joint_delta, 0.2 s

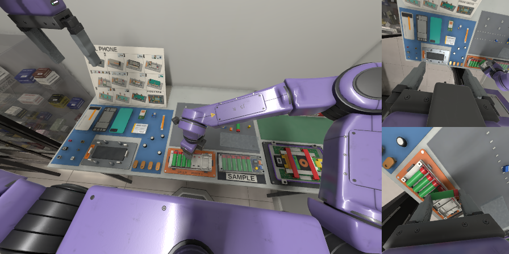R joints 115 13 69 118 84 78 11, 325 25 872, 0 0 -100, 90 -44 0, 64. L joints 170 55 41 95 6 -143 84, 406 346 1199, 0 0 -100, 0 -100 0, 94. Torso joints 682. Base. Head 7 58. Camera 119 9 1383, 53 7 -85, 12 -99 0

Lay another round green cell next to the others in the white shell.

R511515498559492483325490 L499500500500500500500500 B500500500
